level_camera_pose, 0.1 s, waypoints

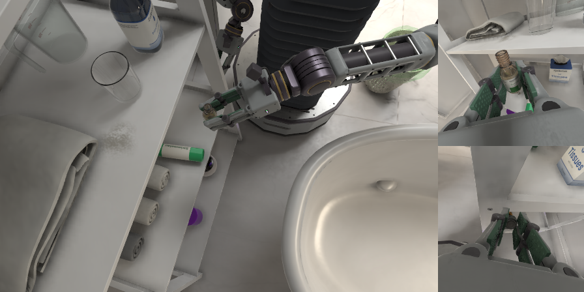R -75 872 563, -41 70 -58, -83 -2 56, 19. L -60 547 240, -92 28 -27, -28 -2 96, 30. Camera 1412, -8 95 29, 100 8 0
R481718391459570442417498556019 L485637310408528473472498596030

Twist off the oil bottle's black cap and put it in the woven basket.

R481722391460570442417498555010 L485641310407528474473498596021
